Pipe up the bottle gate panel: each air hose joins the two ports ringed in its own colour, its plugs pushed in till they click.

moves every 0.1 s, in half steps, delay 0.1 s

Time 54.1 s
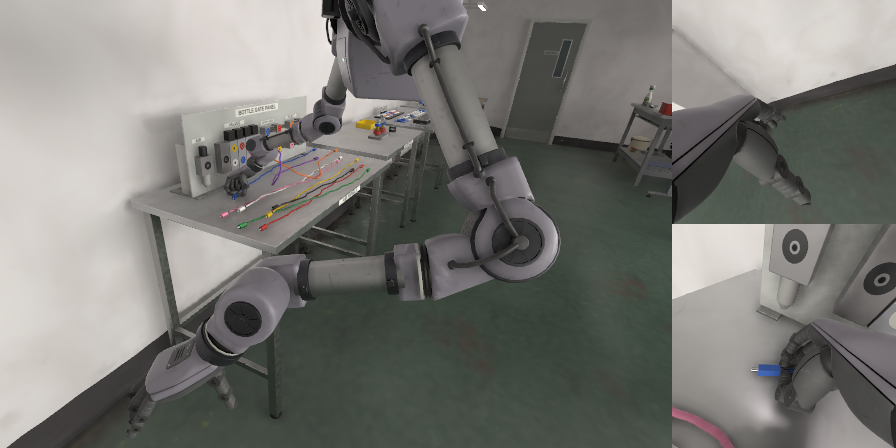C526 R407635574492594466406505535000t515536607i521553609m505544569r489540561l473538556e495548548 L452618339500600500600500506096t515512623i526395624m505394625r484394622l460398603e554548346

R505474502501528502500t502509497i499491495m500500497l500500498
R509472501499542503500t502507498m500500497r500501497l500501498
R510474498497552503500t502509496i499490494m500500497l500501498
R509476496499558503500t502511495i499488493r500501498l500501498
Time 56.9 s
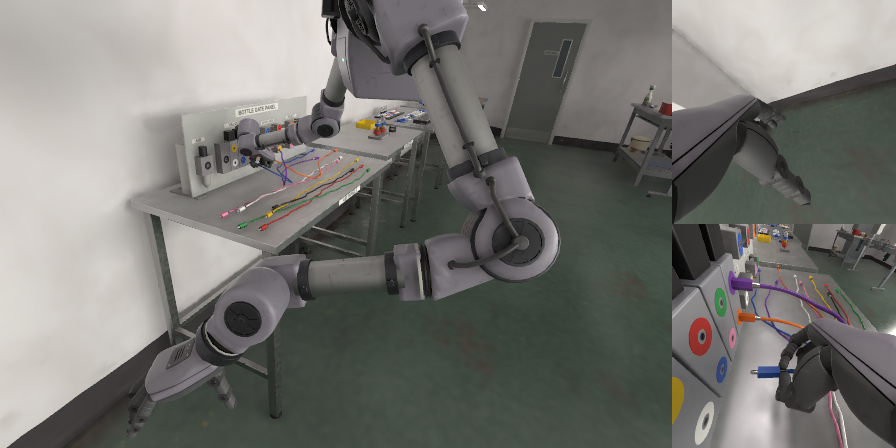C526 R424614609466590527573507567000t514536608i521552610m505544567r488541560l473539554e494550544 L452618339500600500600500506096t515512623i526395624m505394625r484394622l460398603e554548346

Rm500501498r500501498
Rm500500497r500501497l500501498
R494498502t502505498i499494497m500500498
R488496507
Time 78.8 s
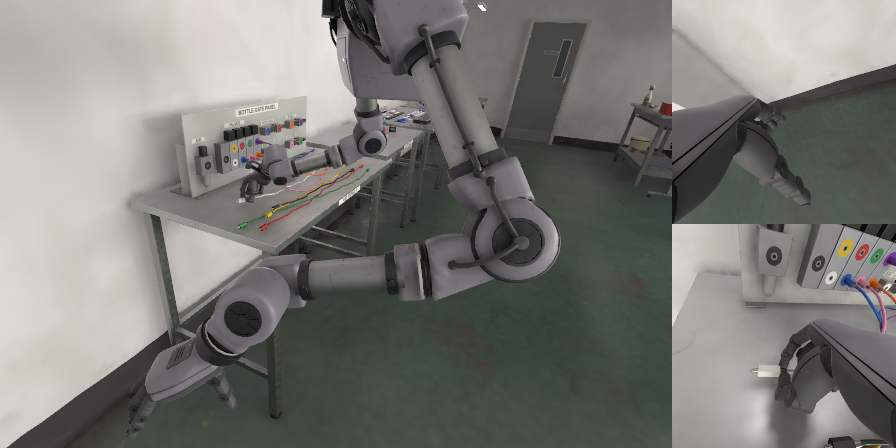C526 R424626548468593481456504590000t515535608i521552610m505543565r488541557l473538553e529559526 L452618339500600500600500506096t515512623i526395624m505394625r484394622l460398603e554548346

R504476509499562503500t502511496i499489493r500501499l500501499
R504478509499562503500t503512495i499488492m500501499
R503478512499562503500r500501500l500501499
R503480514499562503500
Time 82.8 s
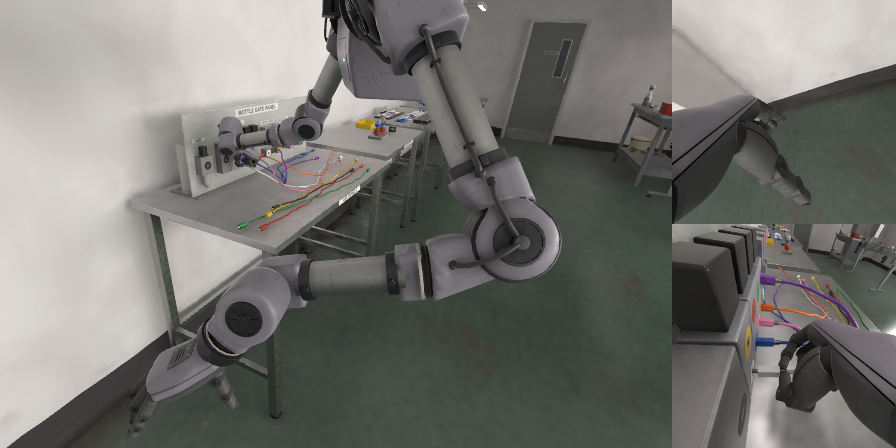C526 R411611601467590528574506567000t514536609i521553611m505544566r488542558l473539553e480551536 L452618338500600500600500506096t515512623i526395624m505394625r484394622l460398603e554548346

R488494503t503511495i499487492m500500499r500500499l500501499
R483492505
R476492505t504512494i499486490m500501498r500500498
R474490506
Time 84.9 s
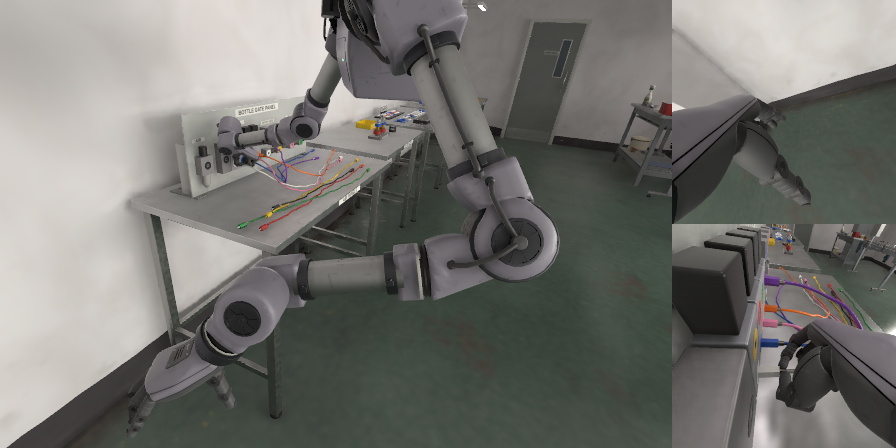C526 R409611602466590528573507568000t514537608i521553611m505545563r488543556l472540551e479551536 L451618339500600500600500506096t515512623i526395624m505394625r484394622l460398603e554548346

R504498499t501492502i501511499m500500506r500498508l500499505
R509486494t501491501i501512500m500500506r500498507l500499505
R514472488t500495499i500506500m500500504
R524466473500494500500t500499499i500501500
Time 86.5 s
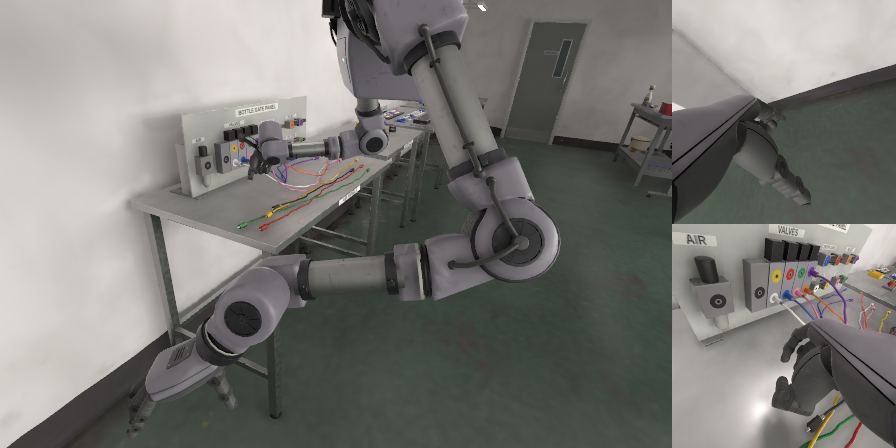C526 R428607550462592493490503599010t515528608i522564610m505543574r489540566l473537559e530558528 L452618339500600500600500506096t515512623i526395624m505394625r484394622l460398603e554548346

R512526413499446498500
R512532411499448496500
R511538409500448496500
R509542416499454498500
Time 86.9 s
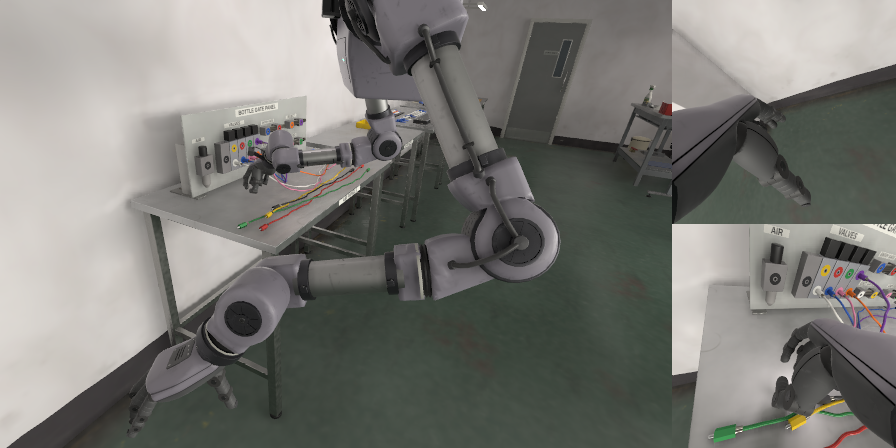C526 R431613531470593480452504588010t515528608i522564610m505543574r489540566l473537559e539559517 L452618339500600500600500506096t515512623i526395624m505394625r484394622l460398603e554548346

R511544426499460498500
R508536451499474498500
R504526473498486501500
R502514488498494501500
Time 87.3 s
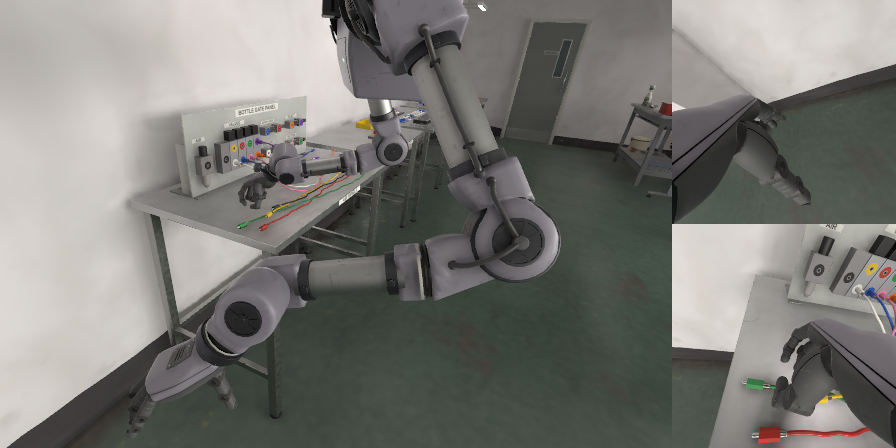C526 R434621517477594474432504574010t515528608i522564610m505543574r489540566l473537559e542560506 L452618338500600500600500506096t515512623i526395624m505394625r484394622l460398603e554548346

hold
hold
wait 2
R497512499
R497526497500498500500
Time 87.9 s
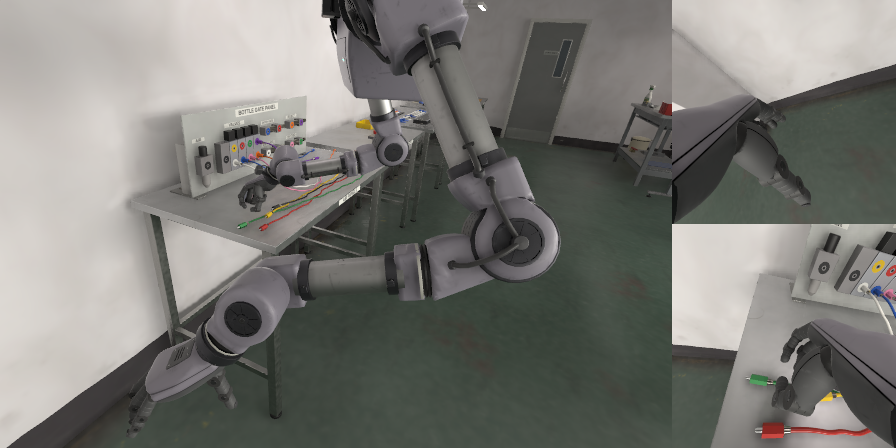C526 R434622517477594473431504572010t515528608i522564610m505543574r489540566l473537559e542560505 L452618339500600500600500506096t515512623i526395624m505394625r484394622l460398603e554548346

R493542494
R492554490
R493550492
R496536495
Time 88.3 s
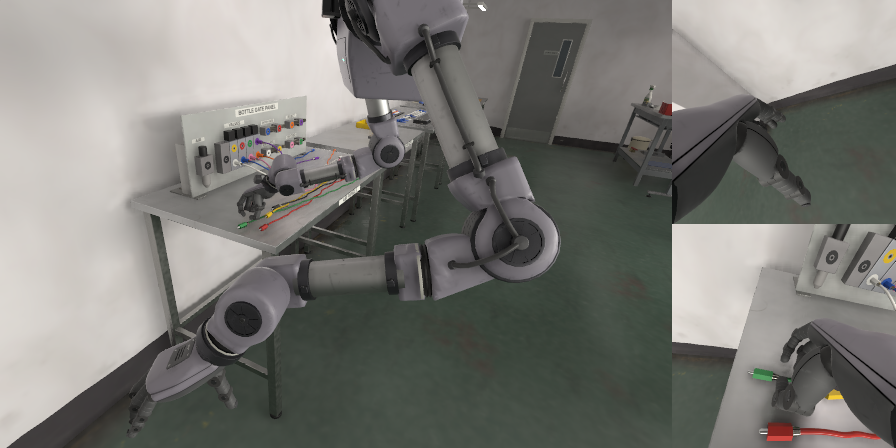C526 R433630515478594473430505572010t515528608i522564610m505543574r489540566l473537559e539561503 L452618339500600500600500506096t515512623i526395624m505394625r484394622l460398603e554548346

R500520500
hold
hold
Rt500503501i500497500
Rt500505501i500495500
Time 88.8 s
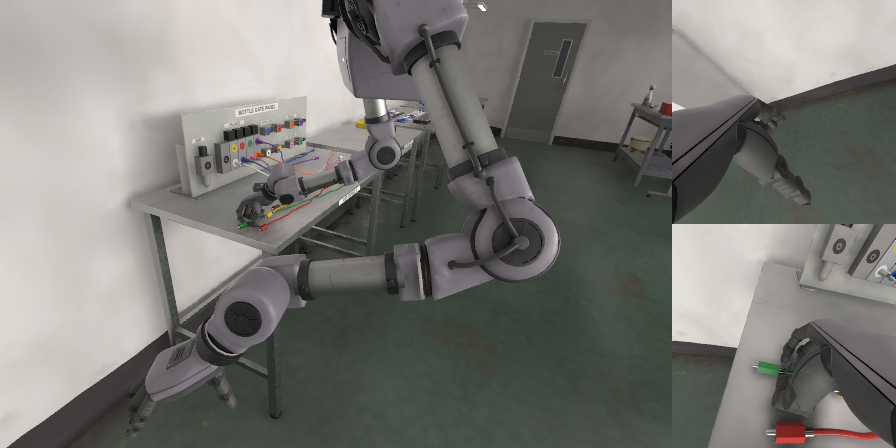C526 R432635515477593472430504572010t516529608i522564609m505543574r489540566l473537559e537562502 L452618339500600500600500506096t515512623i526395624m505394625r484394622l460398603e554548346

hold
Ri500495500
Ri499495500
Rt499502500i499495500
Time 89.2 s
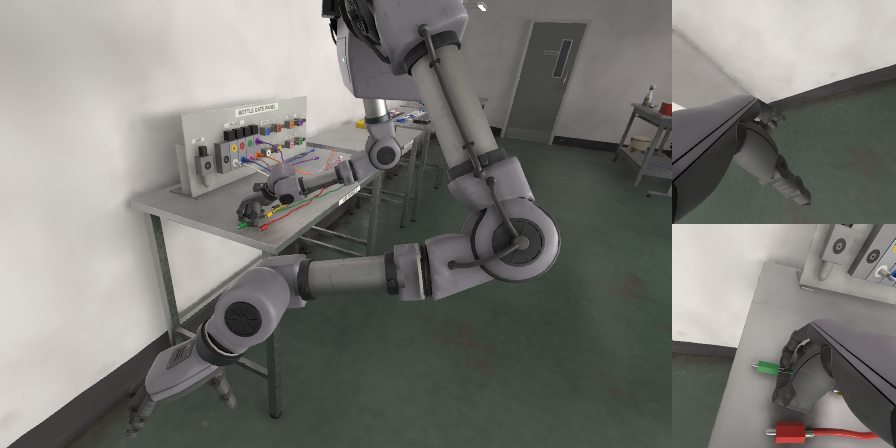C526 R432635515477593472431504572003t516533608i522559609m505543574r489540566l473537559e537562502 L452618339500600500600500506096t515512623i526395624m505394625r484394622l460398603e554548346

Rt499502501i499495500
Rt499503501i500499500
Rt500502499i500497498r500500499
Rt500508497i499492495m500500497r500500497l500500498
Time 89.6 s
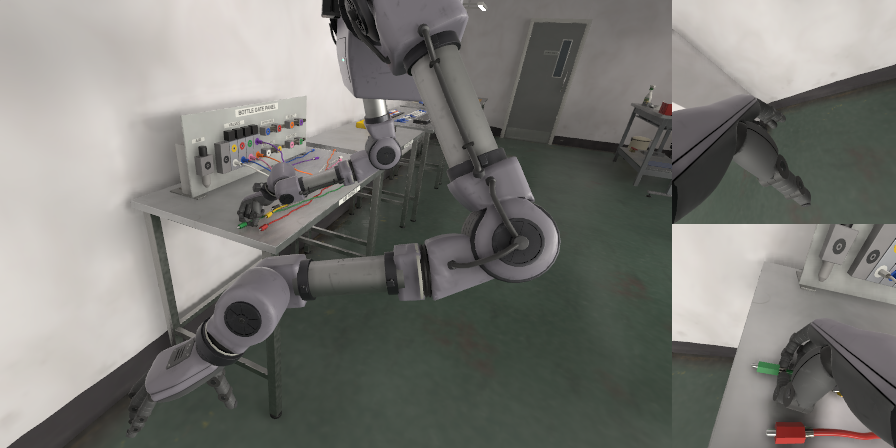C526 R432635515477593472431504572000t516534608i521554610m505543574r489540566l473537559e537562502 L452618339500600500600500506096t515512623i526395624m505394625r484394622l460398603e554548346

Rt501511495i499488493
Rm500500497r500500497l500500497
Rm500500497r500500497
Ri499489493m500500497r500500497l500500498
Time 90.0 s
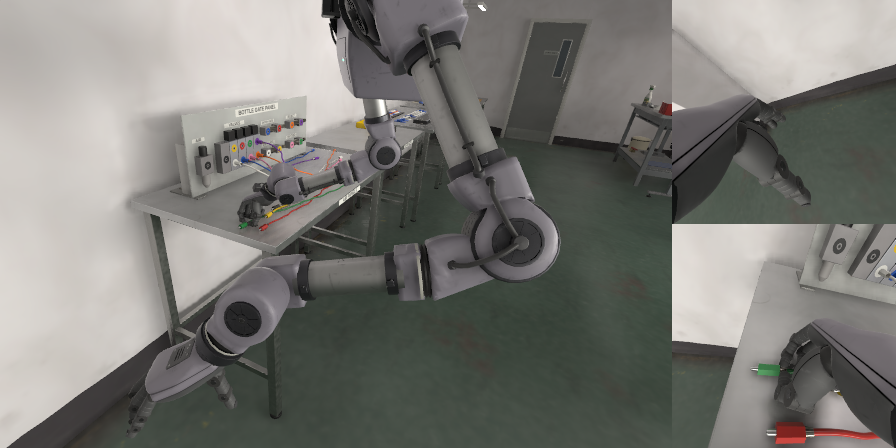C526 R432635515477593472431504572000t515536607i521553609m505543571r489540563l473538557e537562502 L452618339500600500600500506096t515512623i526395624m505394625r484394622l460398603e554548346

R503492501t502511496m500500497r500500497l500500498
R503474503500504500500m500500497r500501497l500500498
R504454509501518502500t502509496i499490494m500500497l500501498
R505442517499542503500t501506498i499493496m500500497r500501497l500501498
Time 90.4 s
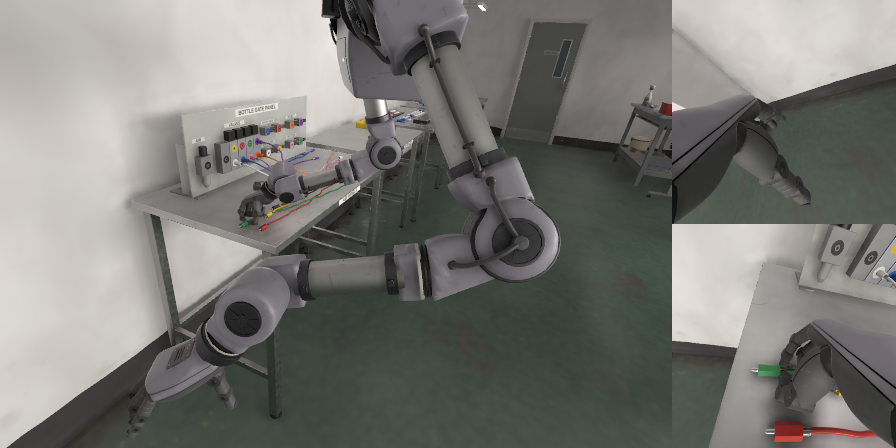C526 R432633515477593473431504573000t515536607i521553610m505544567r489540559l473538554e538562502 L452618338500600500600500506096t515512623i526395624m505394625r484394622l460398603e554548346

R506440526499558503500t501505499m500500497r500501498l500501498
R506446532499564503500t501506498i499492496m500501498l500501498
R506452536500564504500t502508497i499491495r500501499
R504460537500564504500t502510496i499490494m500501499r500501499l500501499
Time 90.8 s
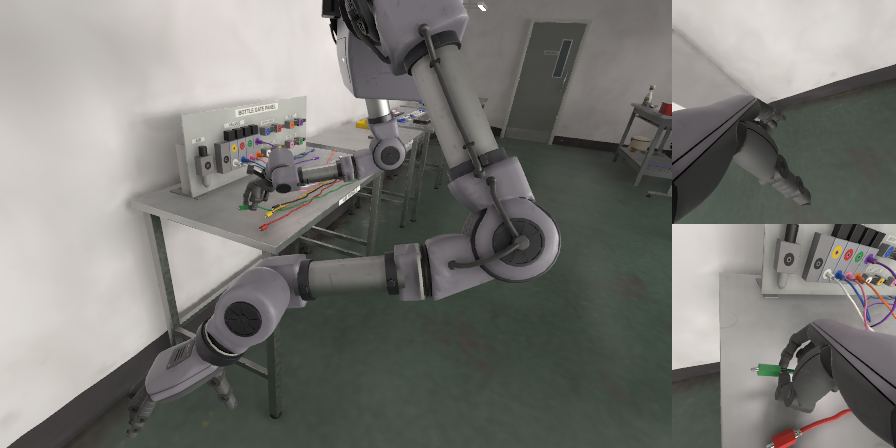C526 R433620521467593483463504593000t514536608i521553610m505544563r488542557l473539552e539562498 L452618338500600500600500506096t515512623i526395624m505394625r484394622l460398603e554548346

R503466540499564503500t502511495i499489493r500501499l500501499
R500468543501566502500t502512494i499488492
R499472546501566504500t502509496i499491494m500500501r500500501
R500474548500566504500t502505498i500495497m500500502r500500502l500500502
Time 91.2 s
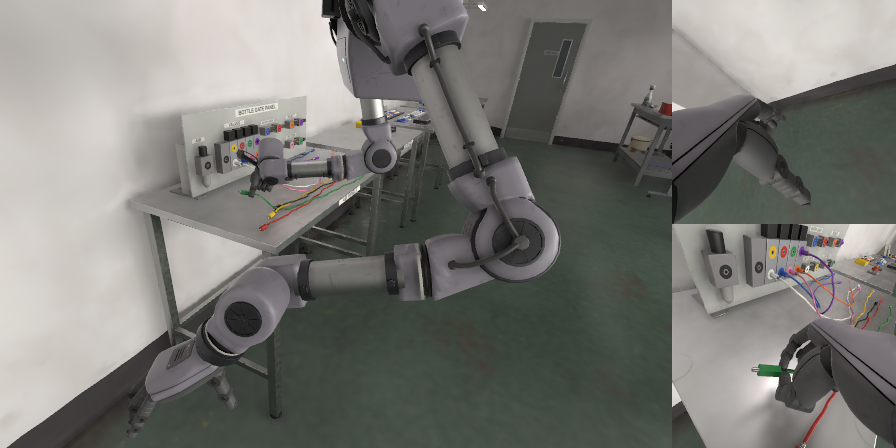C526 R434612530460592500510504599000t514536608i521552610m505545563r488543556l472540551e532564496 L452618339500600500600500506096t515512623i526395624m505394625r484394622l460398603e554548346

R501474551499566503500m500499504r500499503l500499503
R499476556499564503500m500499504r500499503l500499503
R498476570499560503500
R500474586500548500500t502505498m500500502r500499502l500499502
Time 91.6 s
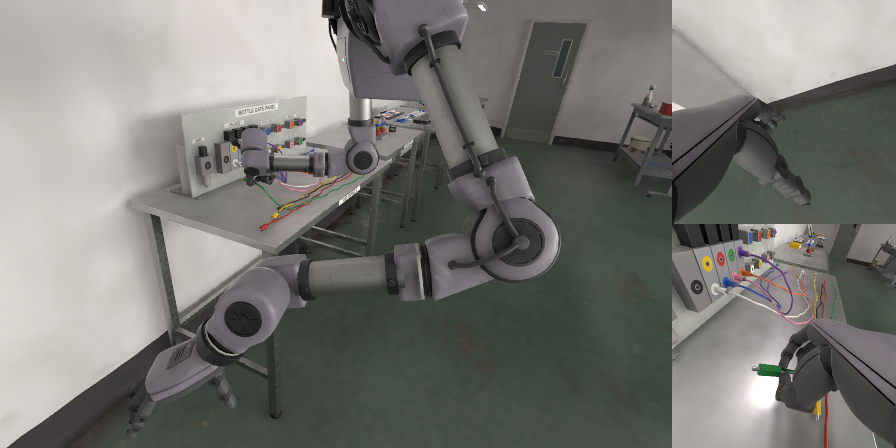C526 R434607541461590519555506583000t514536608i521552610m505544566r488542559l472539553e519566502 L452618338500600500600500506096t515512623i526395624m505394625r484394622l460398603e554548346

R501472603500530500500
R501474614
R501478620
R502484622499500498500
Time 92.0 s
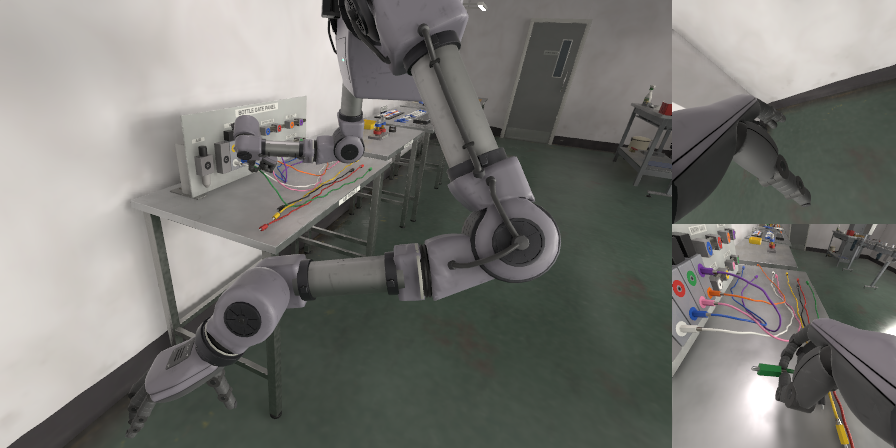C526 R434601563465590528573507568000t514536608i521552610m505544568r489541560l473538555e512562524 L451618338500600500600500506096t515512623i526395624m505394625r484394622l460398603e554548346

R499488621
R497490622
R497492622
R494496619
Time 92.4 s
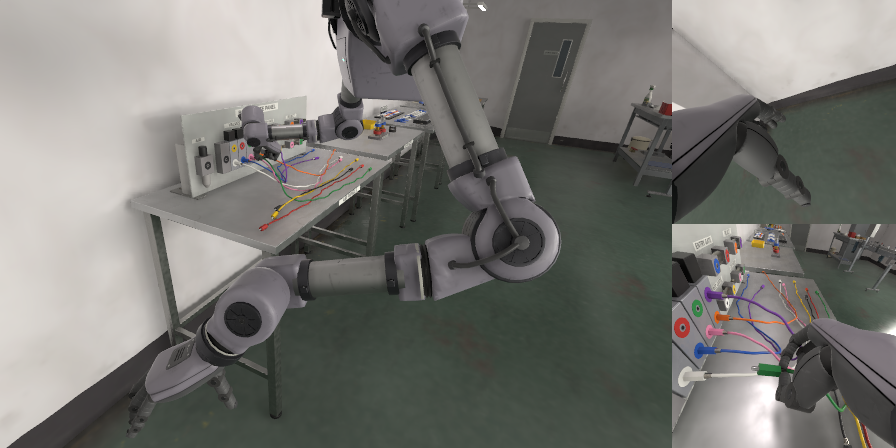C526 R434599589466590527573507568000t514536608i521552610m505544568r489541560l473538555e512549548 L452618339500600500600500506096t515512623i526395624m505394625r484394622l460398603e554547346

R491500611
R487502600
R485502575
R486502546
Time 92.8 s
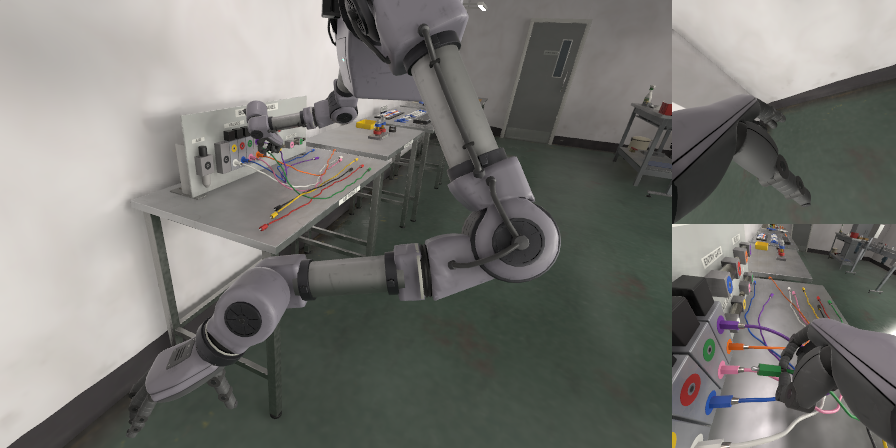C526 R432598613466590527573507567000t514536608i521552610m505544568r489541560l473538555e506540558 L452618339500600500600500506096t515512623i526395624m505394625r484394622l460398603e554548346

R491504521
R497504508m500500501r500500501
hold
Rm500500499r500501499l500500499
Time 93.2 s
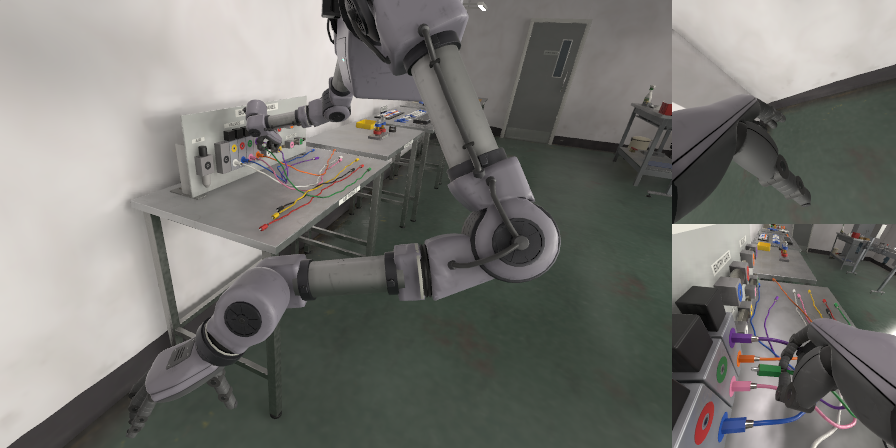C526 R430599620466590527573507568000t514536608i521552610m505544568r489541561l473538555e502540558 L452618338500600500600500506096t515512623i526395624m505394625r484394622l460398603e554548346

Rm500500498l500501499
R496500501r500501498l500501498
R491500504m500500498
R481500507
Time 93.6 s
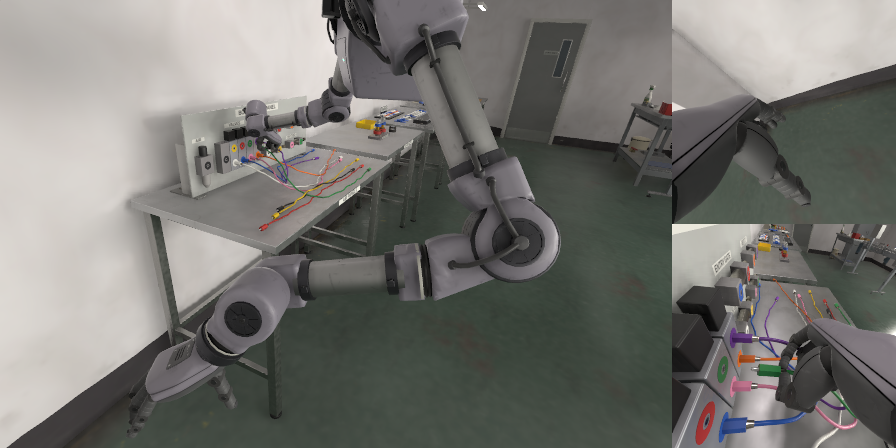C526 R429599620466590527573507568000t514536608i521552610m505544567r488542559l473539554e501540558 L452618339500600500600500506096t515512623i526395624m505394625r484394622l460398603e554548346

R470500512
R468498513
R472498511
R480498510
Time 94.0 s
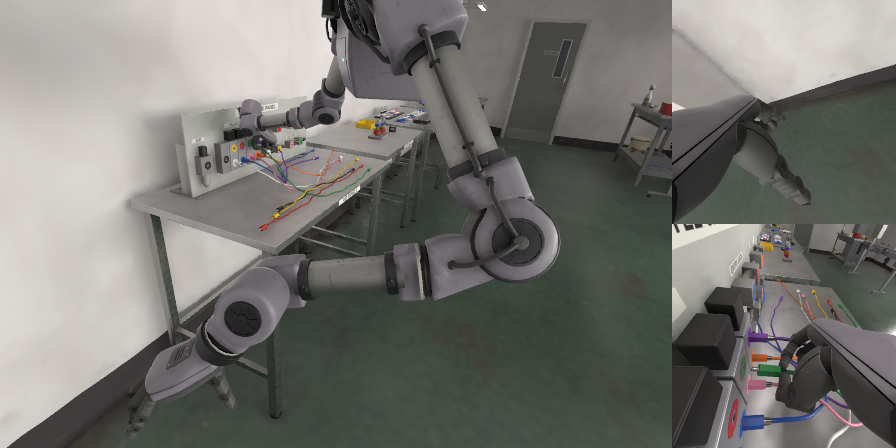C526 R423599623466590527573507568000t514536608i521552610m505544566r488542559l472539553e494542555 L451618338500600500600500506096t515512623i526395624m505394625r484394622l460398603e554548346

R489498504
R494494500
R496488500
R496484500t502506498i499493496r500500499
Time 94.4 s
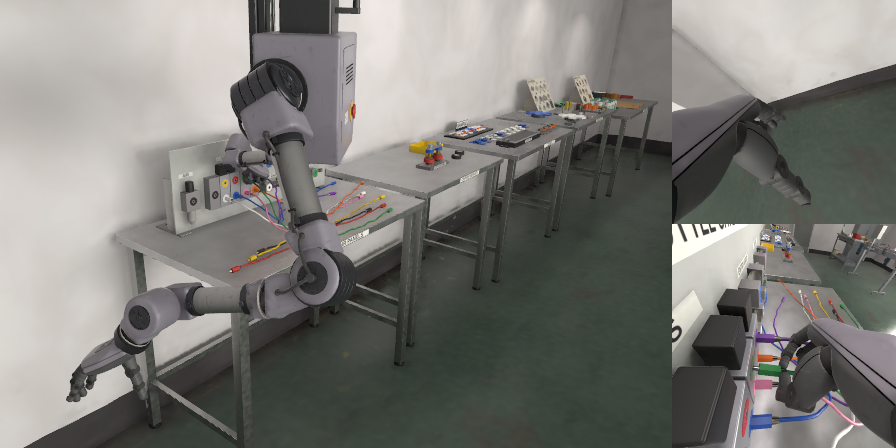C521 R423652760473590534586507550000t514536608i521553610m505544566r488542559l472539553e475596678 L391672476500600500599500485096t515512623i526395624m505394625r484394622l460398603e492602461

R494482502t502507497i499492495
R494484502
Rt503508496i499491494
Rt503509496i499490493
